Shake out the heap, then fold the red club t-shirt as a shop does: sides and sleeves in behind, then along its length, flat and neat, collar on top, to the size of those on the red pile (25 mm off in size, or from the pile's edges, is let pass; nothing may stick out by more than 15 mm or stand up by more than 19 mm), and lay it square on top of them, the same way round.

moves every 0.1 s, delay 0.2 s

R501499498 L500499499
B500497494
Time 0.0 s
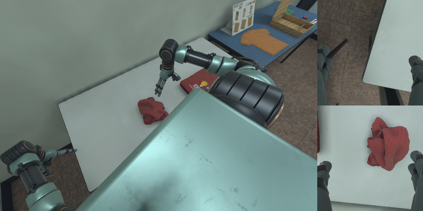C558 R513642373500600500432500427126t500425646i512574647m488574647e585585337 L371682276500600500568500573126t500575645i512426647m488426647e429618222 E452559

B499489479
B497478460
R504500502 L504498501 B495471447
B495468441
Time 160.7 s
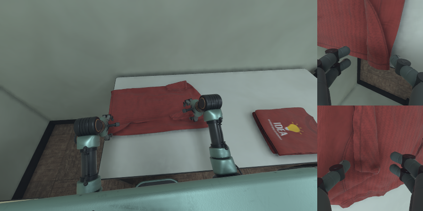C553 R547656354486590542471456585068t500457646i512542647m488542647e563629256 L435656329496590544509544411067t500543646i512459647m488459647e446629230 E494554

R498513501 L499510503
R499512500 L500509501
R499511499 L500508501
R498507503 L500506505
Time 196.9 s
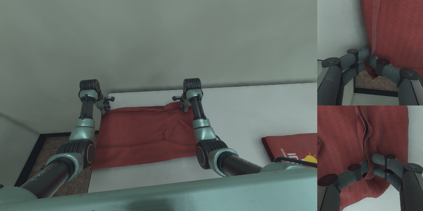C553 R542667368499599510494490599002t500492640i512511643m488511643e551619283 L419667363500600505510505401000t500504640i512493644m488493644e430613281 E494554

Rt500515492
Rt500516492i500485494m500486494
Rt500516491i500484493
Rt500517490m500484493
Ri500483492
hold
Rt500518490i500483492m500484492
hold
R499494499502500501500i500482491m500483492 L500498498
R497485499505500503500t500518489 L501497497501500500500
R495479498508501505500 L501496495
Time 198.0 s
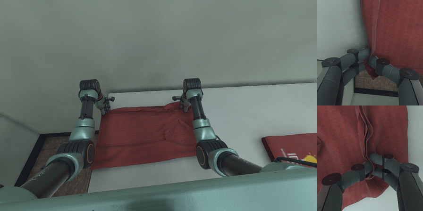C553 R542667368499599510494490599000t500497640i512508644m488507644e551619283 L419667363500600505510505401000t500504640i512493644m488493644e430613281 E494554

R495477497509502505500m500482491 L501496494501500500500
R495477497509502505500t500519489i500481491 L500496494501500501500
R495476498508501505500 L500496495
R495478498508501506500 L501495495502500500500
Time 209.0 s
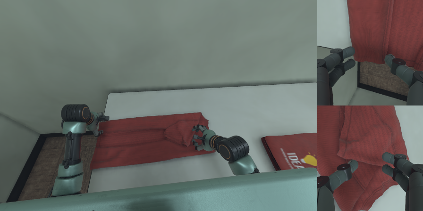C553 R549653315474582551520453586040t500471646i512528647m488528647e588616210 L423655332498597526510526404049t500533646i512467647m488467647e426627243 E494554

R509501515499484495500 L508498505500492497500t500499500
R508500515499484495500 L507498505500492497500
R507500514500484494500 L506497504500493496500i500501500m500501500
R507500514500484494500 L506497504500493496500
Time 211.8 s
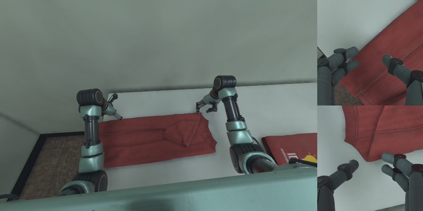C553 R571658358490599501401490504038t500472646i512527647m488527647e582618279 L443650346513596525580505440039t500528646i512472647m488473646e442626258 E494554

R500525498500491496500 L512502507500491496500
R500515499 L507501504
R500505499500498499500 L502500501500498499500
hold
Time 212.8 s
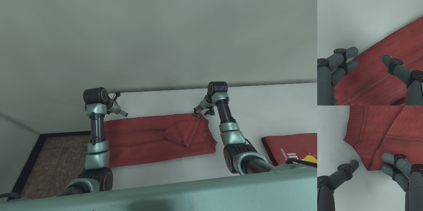C553 R571669358495600499401495489038t500472646i512527647m488527647e576620279 L448651350515595527587500451039t500528646i512472647m488473646e447625260 E494554

R499502499
R500502499
R500502499
R500502499
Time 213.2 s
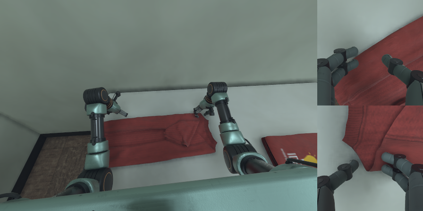C553 R571670358495600499401495490038t500472646i512527647m488527647e576620279 L448652350515595527587500451039t500528646i512472647m488473646e447625260 E494554

R500502499
R499502499t500503500i500498500m500498500
R498502499t500508498i500494499m500494499
R498502499t500504499i500497499m500497499
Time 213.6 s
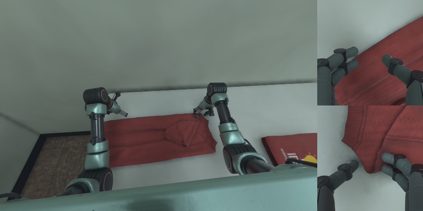C553 R571671358495600499401495490038t500472646i512527647m488527647e576620279 L448652350515595527587500451039t500528646i512472647m488473646e447625260 E494554

R498502499t500513496i500490498m500489498
R499501499t500501500i500499500m500498500
R499501498t500512496i500490498m500490498
R499501498t500521491i500483494m500483494
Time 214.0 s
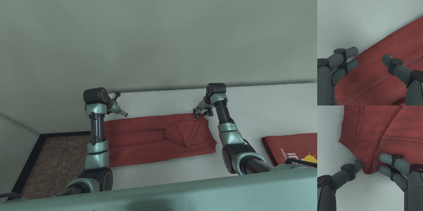C553 R570672358495600499401495489022t500482643i512521645m488521645e576620279 L448652350515595527587500451039t500528646i512472647m488473646e447625260 E494554

R498502498t500525488i500479493m500479492
R498501499t500520490i500482493m500482493
R498500499t500511496i500488497m500488497
R498501499t500510496i500490497m500490497
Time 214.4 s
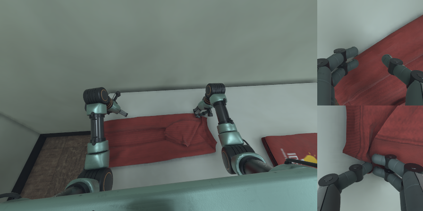C553 R569672357495600499401495489000t500495639i512511642m488511642e575620279 L448652350515595527587500451039t500528646i512472647m488473646e447625260 E494554

R497501499t500508497i500491497m500491497
R497502499t500512495i500489496m500488496
R497502498t500511495m500489496
R497501498t500517491i500485494m500485493
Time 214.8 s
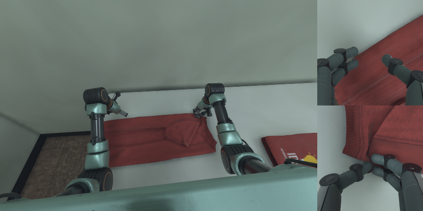C553 R568672358495600499401495490000t500494640i512509643m488510644e574620279 L448651350515595527587500451039t500528646i512472647m488473646e447625261 E494554

R496502498t500518490i500484493m500484493
Rt500519489i500483492m500483492
R497501499t500519489i500483492m500483492
R497501498m500483492
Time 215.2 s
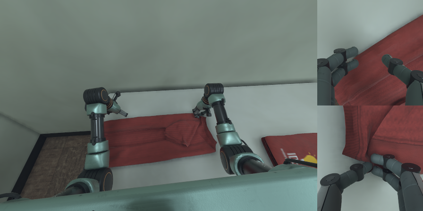C553 R567672358495600499401495490000t500495641i512509644m488509644e573621279 L448652350515595527587500451039t500528646i512472647m488473646e447625261 E494554

R497502498t500520488i500483492
R497502498
hold
hold
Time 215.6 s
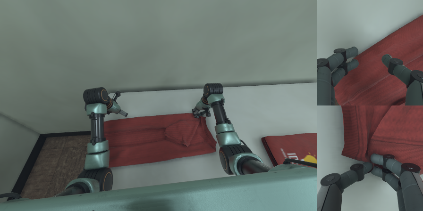C553 R566672357495600499401495490000t500495641i512508644m488508644e573621279 L448652350515595527587500451039t500528646i512472647m488473646e447625260 E494554

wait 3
R500497499500500504500
R500494499501501508500
R501493499501501510500i500482492
R501493498501501511500 L500499499
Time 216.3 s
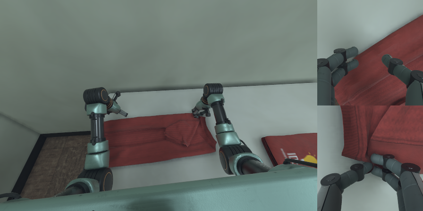C553 R566672357495600499401495490000t500495641i512508644m488508644e573621279 L448651350515595527587500451039t500528646i512472647m488473646e447625261 E494554

R501493499500501513500m500483491
R501494499500501514500i500482491
R502495499501502516500t500520488m500482491
R502496498501502517500
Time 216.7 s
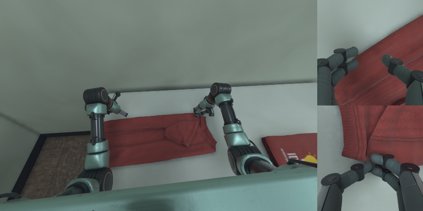C553 R566669357478597500403478491000t500495641i512508644m488508644e581619278 L448651350515595527587500451039t500528646i512472647m488473646e447625260 E494554

R501495499501501516500
R501495499501501516500
R500495498501502516500
R500496498501502516500
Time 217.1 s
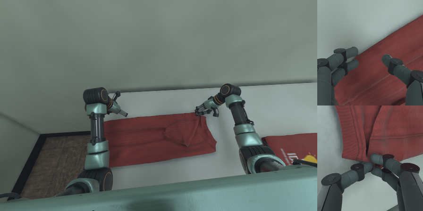C553 R566667357456590502410457493000t500496641i512508644m488507644e589617276 L448652350515595527587500451039t500528646i512472647m488473646e447625260 E494554

R501496498501501517500
R501496499501501517500
R501496499501502516500
R500496499501502516500i500481491
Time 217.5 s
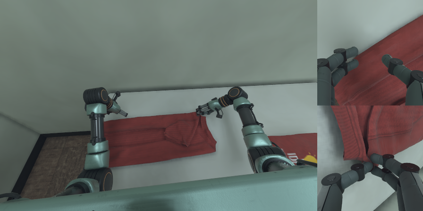C553 R566665357437577504423437494000t500496641i512508644m488507644e595614275 L448652350515595527587500451039t500528646i512472647m488473646e447625260 E494554

R500496498501501516500t500520488
R500496499501501514500
R499497499501501509500
R499498499
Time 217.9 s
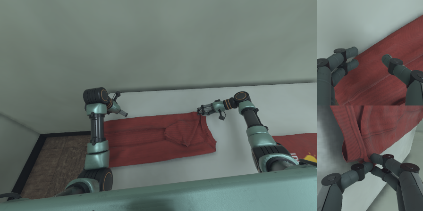C553 R566664357422563506437422495000t500496641i512508644m488507644e598613276 L448652350515595527587500451039t500528646i512472647m488473646e447625260 E494554

R499499498500500501500m500482491
hold
hold
Rt500521487
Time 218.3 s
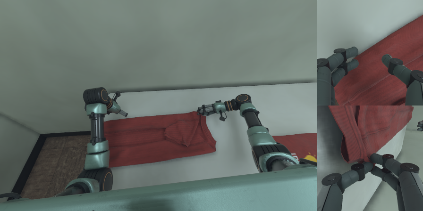C553 R566663357416554508446416494000t500496641i512508645m488507644e598612277 L448652350515595527587500451039t500528646i512472647m488473646e447625260 E494554

hold
hold
R498498498
hold
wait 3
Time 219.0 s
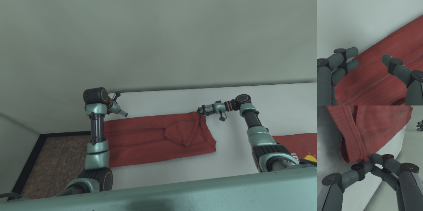C553 R565663356416553508446416495000t500496641i512508645m488507644e598612276 L448652350515595527587500451039t500528646i512472647m488473646e447625260 E494554

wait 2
R499499499 B500499500
hold
R498499499 B499498501
B499498501
R498499499 B499497502
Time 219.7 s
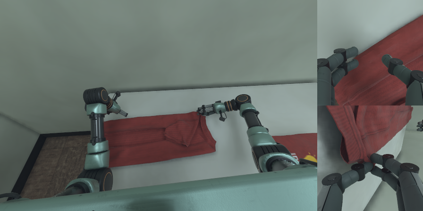C553 R565663356416553508446416495000t500496641i512508645m488507644e598612276 L448652350515595527587500451039t500528646i512472647m488473646e447625260 E494554

R498499499 B499497501
R497499500 B499497502
R498498500500501500500 B499497502
R497498500 B498496502
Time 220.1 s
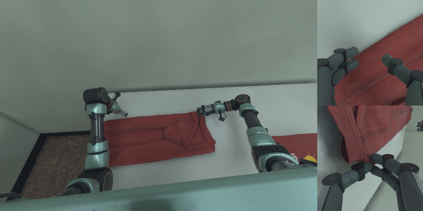C553 R565663356416553508446416495000t500496641i512508645m488507644e597613276 L448652350515595527587500451039t500528646i512472647m488473646e447625260 E494554

R497499499 B498496502
R497499499 B498496502
R497499499 B498496502
R496498500500501500500 B498495502
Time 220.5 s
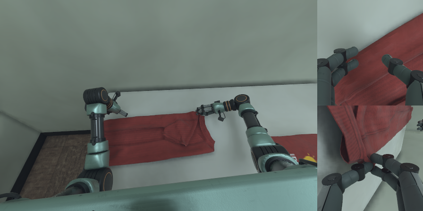C553 R564663357416553508446416495000t500496641i512508645m488507644e597613276 L448651350515595527587500451039t500528646i512472647m488473646e447625260 E494554

R496498499 B498494503
R497499499 B498494503
R497499499 B498494503
R496499499500501500500 B498494503
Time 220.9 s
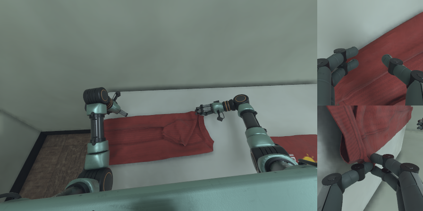C553 R563663357416553509446416496000t500496641i512508645m488507644e597613275 L448652350515595527587500451039t500528646i512472647m488473646e447625260 E494554

R495499500 B497493503
R495499500 B497492503
R495498500 B497492504
R495499499500501500500 B497492504
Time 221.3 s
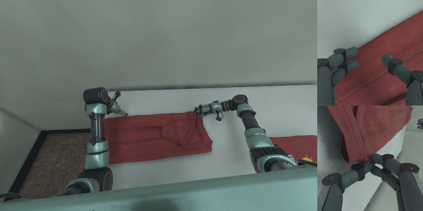C553 R561663357416553510446416496000t500496641i512508645m488507644e596614275 L448652350515595527587500451039t500528646i512472647m488473646e447625260 E494554

R495500500 B497492504
R495499499 B497492504
R494498500501501500500 B497492504
R494499500 B496491504
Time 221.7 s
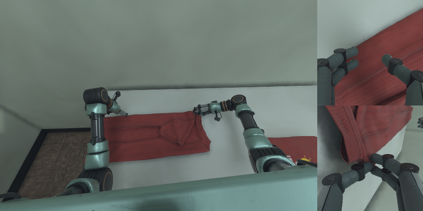C553 R559663358416553510446416497000t500496641i512508645m488507644e595615275 L448652350515595527587500451039t500528646i512472647m488473646e447625261 E494554

R494499500500501500500 B496491505
R494498500500501500500 B496490505
R494498500 B496490505
R494499500500501500500 B496489505
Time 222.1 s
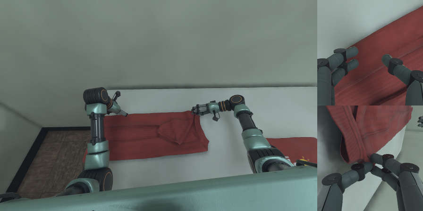C553 R557663358416553512446416497000t500496641i512508645m488507644e594615274 L448652350515595527587500451039t500528646i512472647m488473646e446625261 E494554

R494499500500501500500 B496489505
R493499500500501500500 B496489505
R493499500500501500500 B496489505
R493499500500502500500 B496489506
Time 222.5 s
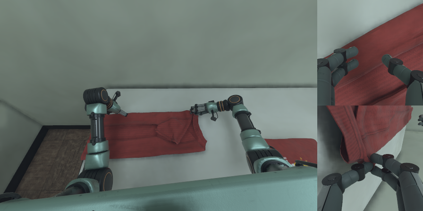C553 R555663358416553513446416498000t500496641i512508645m488507644e593616273 L448652350515595527587500451039t500528646i512472647m488473646e446625261 E494554

R493499500 B496489506
R493499500 B495489506
R493498501500501500500 B495488506
R493498501 B495487506
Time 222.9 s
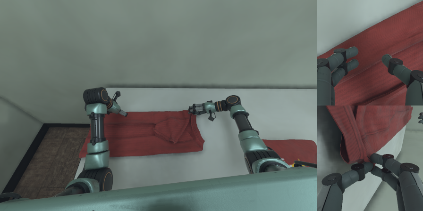C553 R552663359417553514446416499000t500496641i512508645m488507644e592617273 L448652350515595527587500451039t500528646i512472647m488473646e447625260 E494554

R493499500501501500500 B495487506
R493499501500502500500 B495487506
R492499501 B495487506
R492499501500501500500 B495487506
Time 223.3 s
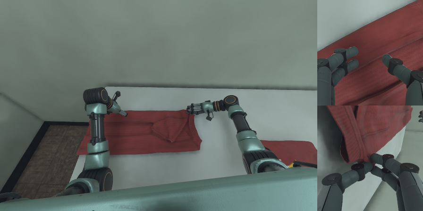C553 R549663360417553516446416500000t500496641i512508645m488507644e590618272 L448652350515595527587500451039t500528646i512472647m488473646e446625261 E494554

R492499501501501500500 B495487507
R492498501 B495486507
R491498501500502500500 B495485507
R492499501 B494486507
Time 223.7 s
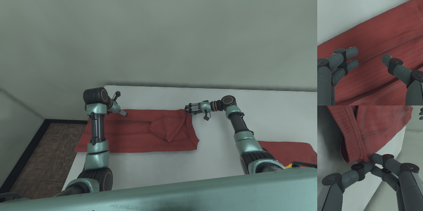C553 R546663360417553517446416501000t500496641i512508645m488507644e589619272 L448652350515595527587500451039t500528646i512472647m488473646e447625260 E494554

R493500500500502500500 B494486507
R491499501 B494486507
R491498501500501500500 B495485507
R491499502500501500500 B494485507
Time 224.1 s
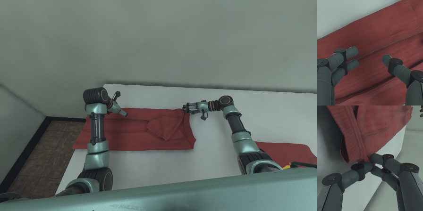C553 R543663361418553519446416502000t500496641i512508645m488507644e586620271 L448652350515595527587500451039t500528646i512472647m488473646e446625261 E494554

R491499502500502499500 B494484507
R492499501 B494484508
R491499500500502500500 B494484508
R491499502 B494485508
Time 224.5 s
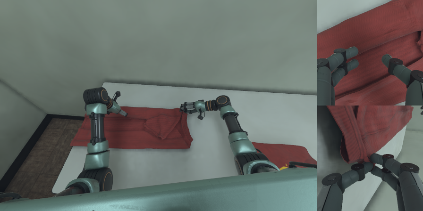C553 R539663362418554521446416504000t500496641i512508645m488507644e584621271 L448652350515595527587500451039t500528646i512472647m488473646e446625261 E494554

R491499502 B494485507
R491498502500502500500 B494484508
R491499502 B494484508
R491499502501502500500 B494484508
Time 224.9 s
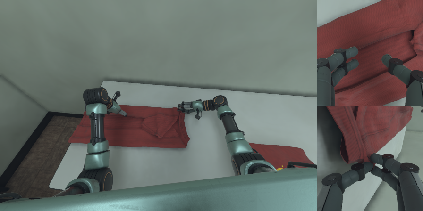C553 R536663364419554522446416505000t500496641i512508645m488507644e582621272 L448652350515595527587500451039t500528646i512472647m488473646e446625261 E494554

R491499502 B493483508
R491499501500502500500 B493483508
R491498502 B494483508
R490499502500502500500 B494483508
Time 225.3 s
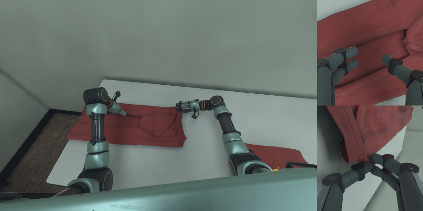C553 R532663365419554525446416505000t500496641i512508645m488507644e579622271 L448652350515595527587500451039t500528646i512472647m488473646e446625261 E494554

R491499503 B494483508
R490499503500502500500 B493483508
R491498503 B493483509
R491499502500502500500 B493483509
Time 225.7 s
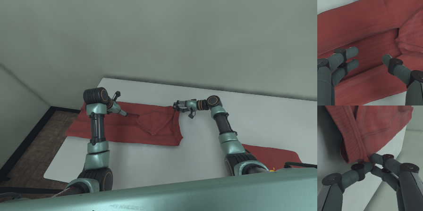C553 R528663366420554526446416507000t500496641i512508645m488507644e576623271 L448652350515595527587500451039t500528646i512472647m488473646e446625261 E494554

R490499502 B494483508
R491499503500502500500 B494483508
R491499504 B494482509
R490499503500502500500 B493482509
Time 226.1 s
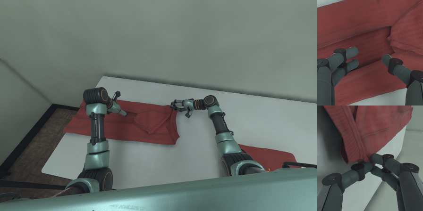C553 R524663368420554528446416508000t500496641i512508645m488507644e573624272 L448651350515595527587500451039t500528646i512472647m488473646e446625261 E494554

R491499502 B493483508
R491498502501502500500 B493483508
R490498503501502500500 B493482509
R490499503500502500500 B493482509
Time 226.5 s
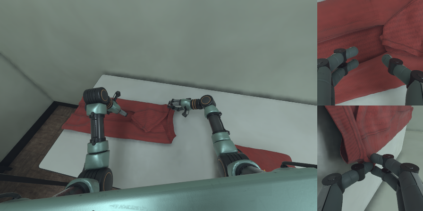C553 R521663369421554530447416510000t500496641i512508645m488507644e569624272 L448652350515595527587500451039t500528646i512472647m488473646e446625261 E494554

R491499504 B493482509
R491499504500502500500 B494483508
R491499503 B494482508
R491499503500502500500 B493483508
